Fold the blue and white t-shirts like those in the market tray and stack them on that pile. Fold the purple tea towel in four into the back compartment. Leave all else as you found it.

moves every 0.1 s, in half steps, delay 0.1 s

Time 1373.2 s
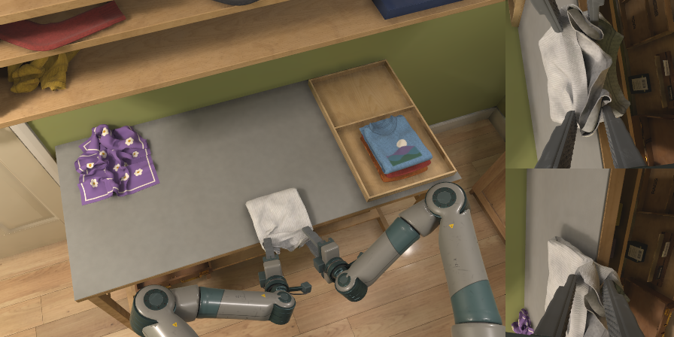C560 R531839381465553577515585449047e616766372 L500840373492553585515584449048e426775309

R517484446500500500529e480502499 L518482448502500501529
R515496454e478498500 L514494455
R508510471500500500523e471492499 L508510471500500500522
R503522490e457472496 L504522488
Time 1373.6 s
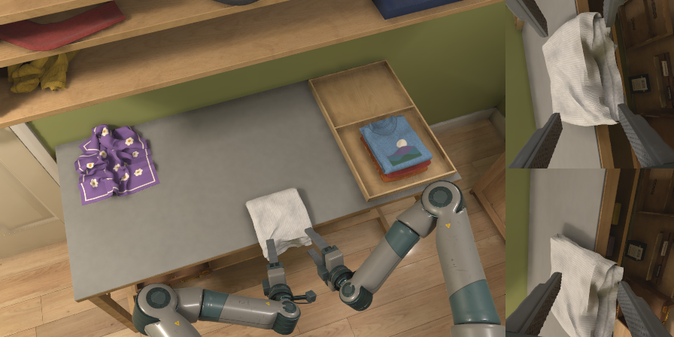C560 R533838374465552578514585449091e613766372 L502838365492552585515585449091e427777310

R497532501500500500515e432444492 L500532500500500500516
R494546512e398416483 L497546514
R493554521500500500508e364400468 L492556523500500500507
R492554528e360404461 L492556528
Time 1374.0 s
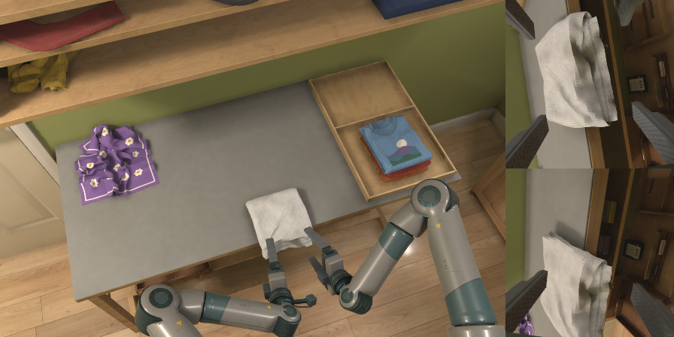C560 R532844374464552578514585449123e598755370 L502844366492552585515585449122e428781310

R494544529499502497500e396442466 L492546525
R499526520e443472479 L496528516
R502512510
hold
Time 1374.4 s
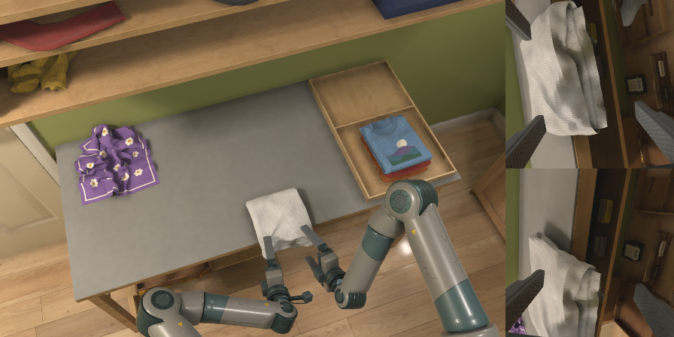C560 R531851379465552578514585449122e585748366 L501851370492552585515585449122e428784309

hold
hold
hold
R500498504 L499498506
R498498512500500500503 L498496512502500501504
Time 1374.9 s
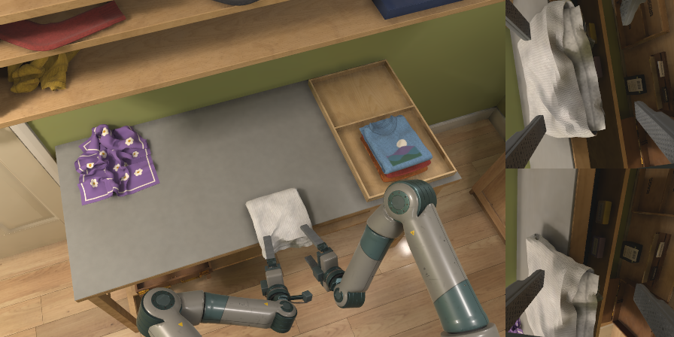C560 R531851379465553578515585449122e585747366 L501851370492553585515585449122e428784309

R494496524 L494494524
R491496534 L491494534
R488494541 L490494542
R488496545 L487494547e499482502
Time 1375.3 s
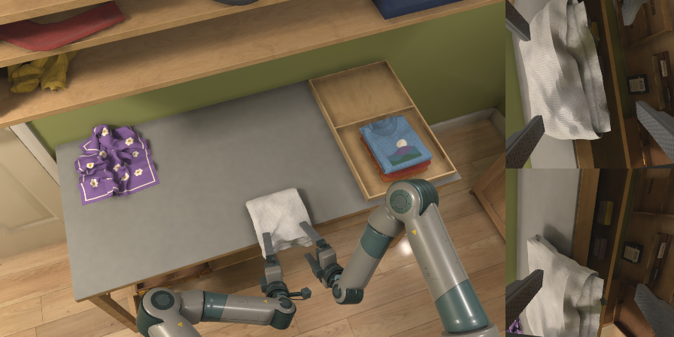C560 R530851383466553578515585449125e587746366 L500851374492552585514585449126e427783309

R486496549 L486494549e499482502
R488494550 L486492549e501482503
R490492542 L490492542e499484502
R494488529499500502486 L492488529500500500486
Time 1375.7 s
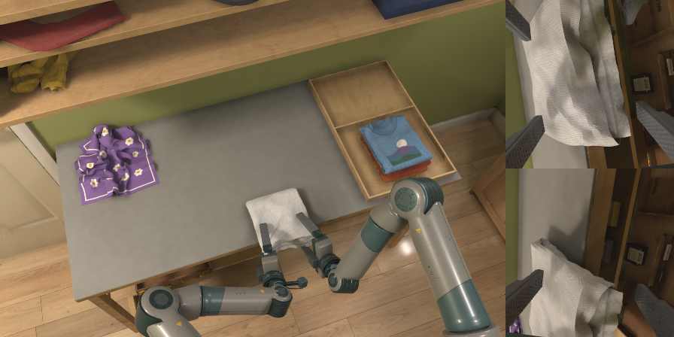C560 R527850391466553578515585449125e589744367 L497850383492552585514585449126e427780309

R498478512e527494505 L497476514
R503466499500498500472e541498508 L500466500500500500478
R506464485e553508512 L506462485
R509468473500498500481e552518513 L510468472500500500490
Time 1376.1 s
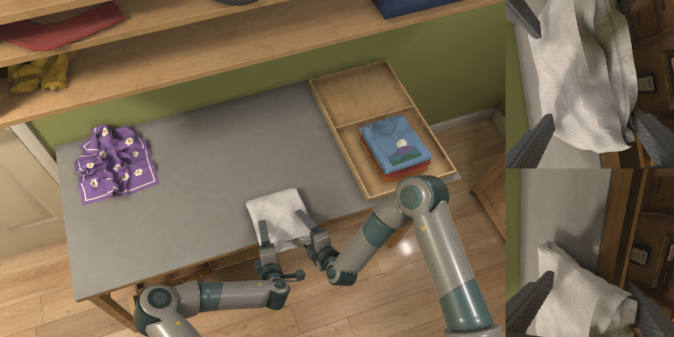C560 R527847393465553577515585449090e595743367 L497847385492552585514585449089e427777309

R512478464e551532515 L514478460500500500481
R513482457502500501481e542540515 L513482457500500500473
R512484459e534538513 L512484459
R510484467502500501485e527530509 L509484469500500500490
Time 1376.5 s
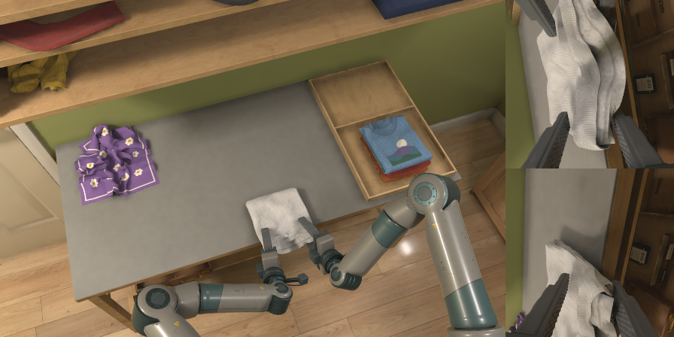C560 R529843388465553577515585449051e602748370 L499843379492552585515585449052e426776309

R505488487e528526508 L505490487500500500485
R499496506500500500492e526522507 L500496504500500500490
R496502516e524524506 L497502514500500500491
R495506513500500500490e520526506 L495504513500500500490
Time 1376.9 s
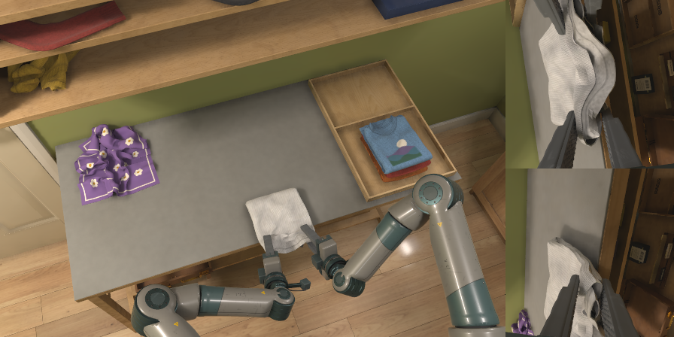C560 R529842386465553578515585449028e606751371 L499842377492552585515585449028e426775309

R499508506 L497508505500500500490
R501508498502500501492 L501510498502500501490
R501510494e487500500 L503510495
R502510492499500502497e473486495 L504510493500500500497
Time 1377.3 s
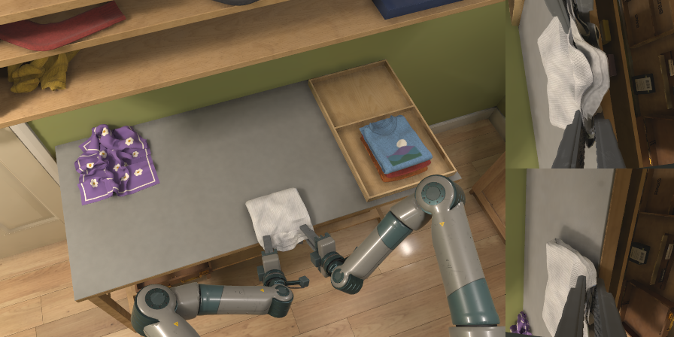C560 R529843387465553578515585449011e607754371 L499843379492552585515585449012e426776309

hold
hold
hold
R502502496500500500495 L501500498500500500495
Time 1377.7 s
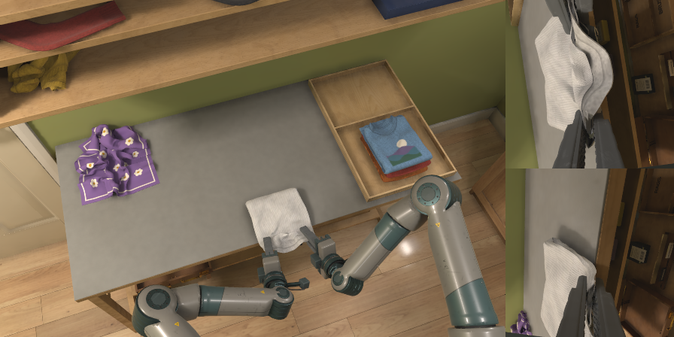C560 R529844387465552578514585449009e604752371 L499844378492552585515585449011e427777309

R502502496498500499495 L501500498500500500494
R503504495498500499500
L502504496
L502504496497500501500
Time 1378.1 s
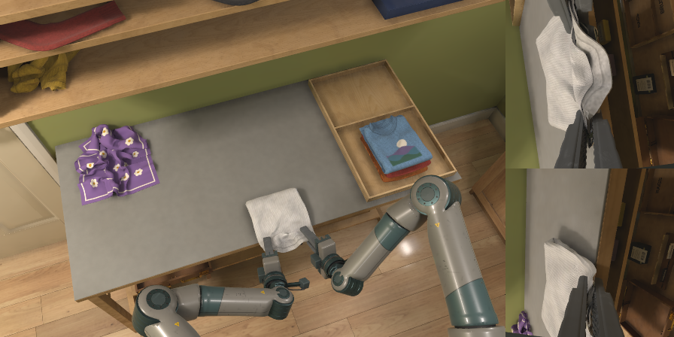C560 R529844387465552578514585450008e604752371 L499844378492551586515586450009e427778309

R502504496
hold
hold
hold
R501492498495500497500e520498501 L501492498494500499500
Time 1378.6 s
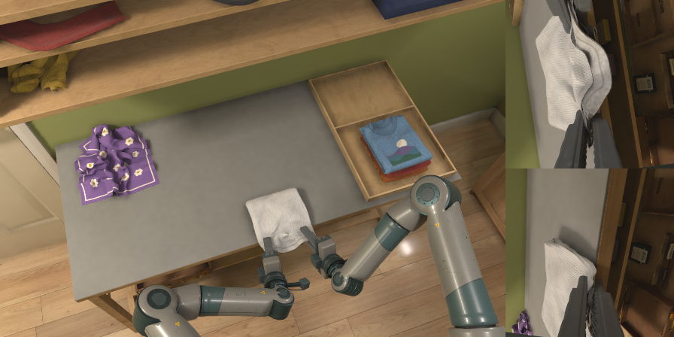C560 R529844387465551578514586450008e604752371 L499844378492551586514586450009e427778309

R500478500490500497500e538494501 L499478502490500497500
R499454506485500494500e563486501 L499454506487500495500
R497432510482500495500e567462497 L499432511482500495500
R496420512479500493500 L499418511479500493500
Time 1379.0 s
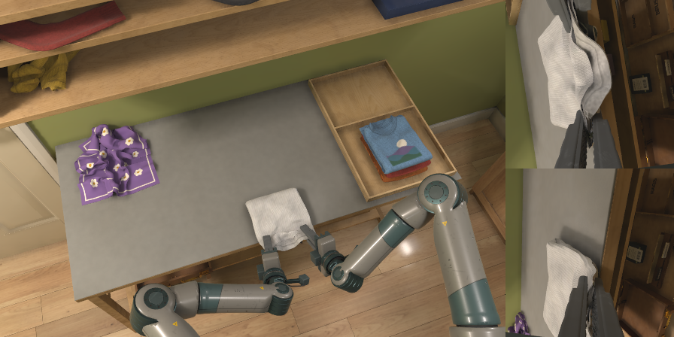C560 R529839388466557575516582445007e611750371 L498839379493556582516582445008e426771309

R497416510475500492500 L498414508474500493500
R498414508471500492500 L499414506469500491500e496390482
R499414506467500490500 L499414506467500490500e498392481
R498414504464500491500 L500414504465500489500e502396479
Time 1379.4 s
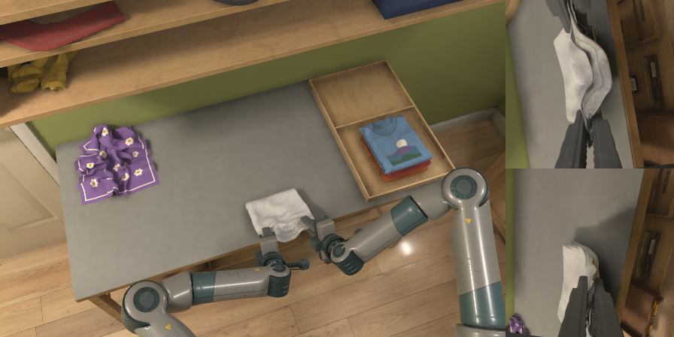C560 R528826390470569565519572433007e618735367 L498826381495569572519572433008e425754306

R498412504464500491500 L501414503465500489500
R497414501464500491500 L500416500463500490500
R498414499464500491500 L501414498463500490500
R500414491464500491500e514440469 L504412493465500489500
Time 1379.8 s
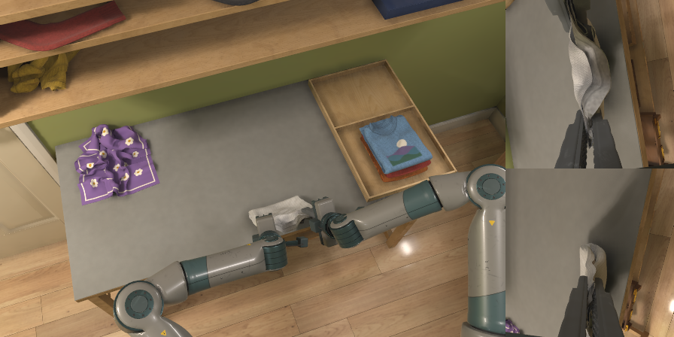C560 R528812391474582550523556420007e623721361 L498812382499582557522556420008e425739303

R505412482464500491500 L508412484467500490500
R508410471466500491500 L511412470467500490500
R512412459467500490500 L515412458467500490500
R513416448467500490500 L517416450467500490500
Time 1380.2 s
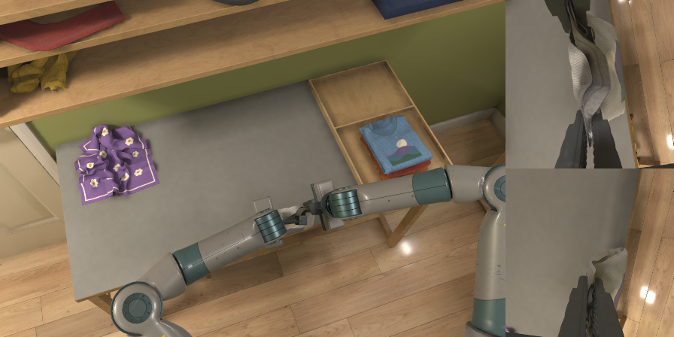C560 R529798387478591534525539411007e625713356 L499798378504591541525539411008e427730301

R515422445467498490500 L519422447467500490500e516462495
R515432440471500492500 L518432444471500492500e514466494
R518440439474500493500 L520438440474500493500e511470492
R520446436479500493500 L520446436479500493500e507474490
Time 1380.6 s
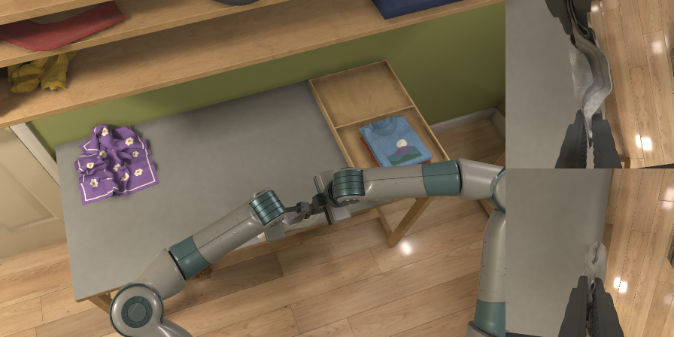C560 R531787378482597518527522406007e627710354 L501787370509596526527522406008e429724299

R522448432480500494500 L520448431482500495500
R523452426483500493500 L521452425482500495500
R524456420483500493500e509478482 L524456420482500495500
R526460415483500493500e512478481 L526460415482500495500
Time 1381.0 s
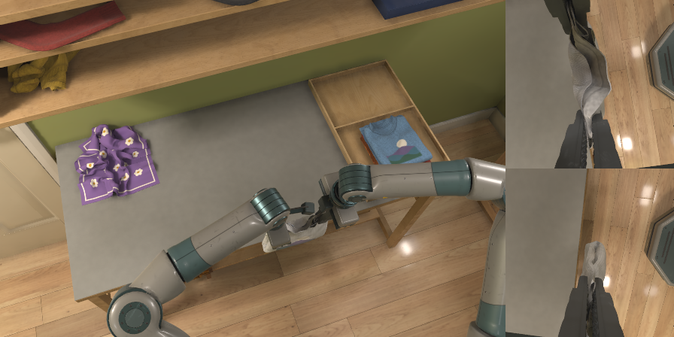C560 R534779367485599509527513405007e629706351 L505779359512598516527513405008e429720296

R527466413482500495500e514480482 L527466413482500495500
R524474424484500496500 L524474423484500496500
R518482439488500496500 L518482439488500496500
R510490463 L511490461492500498500
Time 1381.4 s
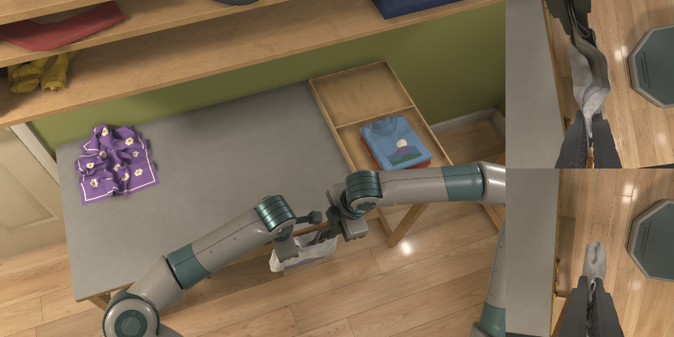C560 R538774355487599501527504404007e631703348 L508774346514599508527504404008e429717293

hold
hold
hold
R502498496498500499500
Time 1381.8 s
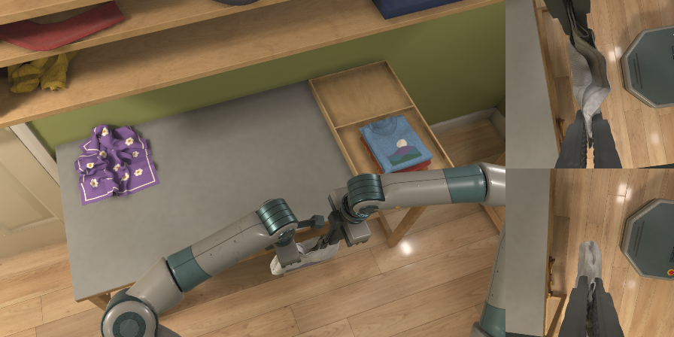C560 R538774353488599499527503404007e631702348 L509774344514599507528503404008e429716293

hold
hold
hold
hold
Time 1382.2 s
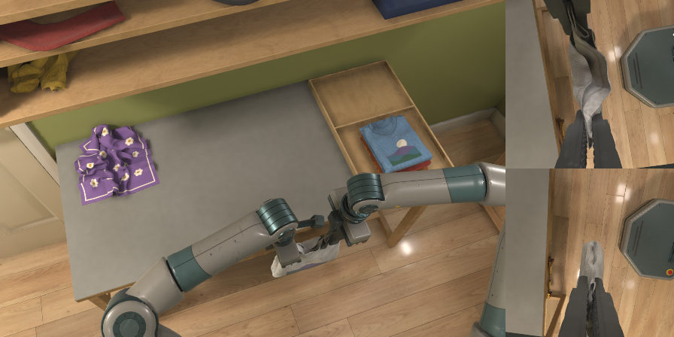C560 R538774352488599499527502404007e631702348 L509774344514599507527502404008e429716293

hold
hold
hold
B502496500
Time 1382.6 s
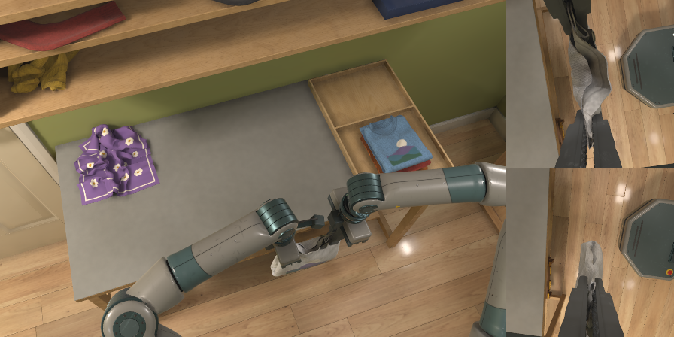C560 R538774352488599499527502404007e631702348 L509774344514599507527502404008e429716293

B505490500
B508482500
B512474500
B515466500
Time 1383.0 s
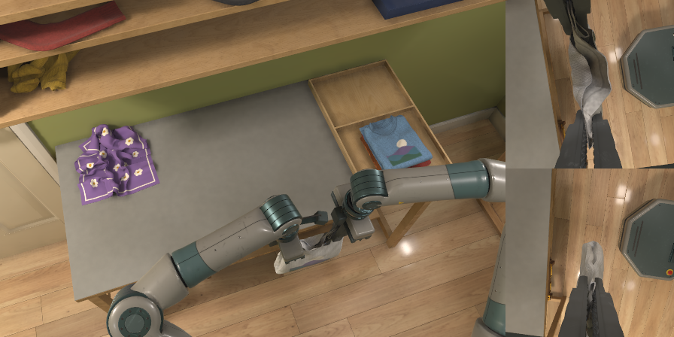C560 R543774357489599499527502404007e636702352 L514774348514599507527503404008e434717298

B519460500
B521454499
B524449499
B526444500
